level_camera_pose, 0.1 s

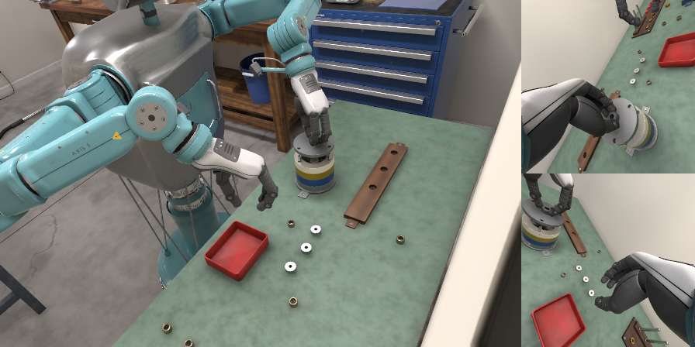R -82 437 437, 0 100 0, 99 0 -13, 28, tips 15 25 124, 24 68 126, 6 68 126. L 50 472 654, 1 100 0, -42 0 91, 14, tips 15 -33 124, 24 -61 125, 6 -62 125. Base. Camera 606, -9 65 75, 99 14 0
R479609359500600500599500487028t500500500i500500500m500500500 L513618413501600500458500591014t500500500i500500500m500500500 B500500500

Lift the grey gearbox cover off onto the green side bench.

R479609359500600500599500487029t500499500m500501500 L515615416501600500458500591000t503478492i498511496m500510496
